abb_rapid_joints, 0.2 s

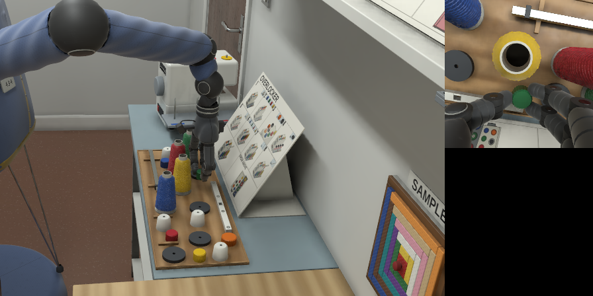R joints 124 34 -125 107 -68 22 50, 749 -208 61, 0 0 -100, -33 95 0, 18, tips 0 -20 176, 15 22 178, -15 20 177. Torso joints 471. Base. Camera 786 -1751 905, 1 90 -45, 100 3 8
MoveAbsJ [124.3,34.2,-125.4,107.4,-67.9,22.2,49.8], vmax, fine, tool0;
g_MoveTo 18.5;
Set_thumb [0.0,-19.7,175.9];
Set_index [15.2,22.2,177.6];
Set_middle [-15.2,20.4,177.3];
Set_torso [471.5];
Set_base [0.0,0.0,0.0];

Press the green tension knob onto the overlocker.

MoveAbsJ [127.2,32.1,-124.2,106.8,-69.3,26.0,51.0], vmax, fine, tool0;
g_MoveTo 3.8;
Set_thumb [0.0,-9.4,172.6];
Set_index [15.2,12.2,174.6];
Set_middle [-15.2,13.4,175.3];
Set_base [0.0,0.1,0.0];
